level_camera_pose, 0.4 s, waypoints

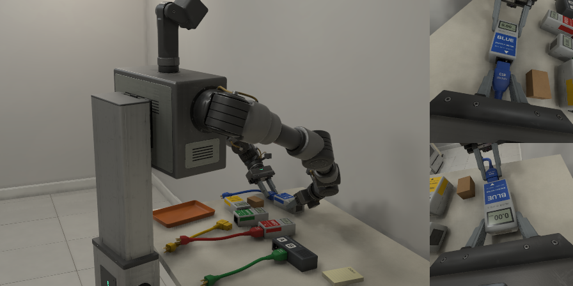R 320 778 1942, -42 64 64, 84 0 55, 60. L 234 778 2062, 42 64 -64, -84 0 -55, 33. Base. Camera 809, 0 26 96, 100 0 0
R580694736458564564584500555060 L558694766542564436416500445033 B500500500

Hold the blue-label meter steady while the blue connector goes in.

R580695736458564564584500555050 L560694763542564436416500445000
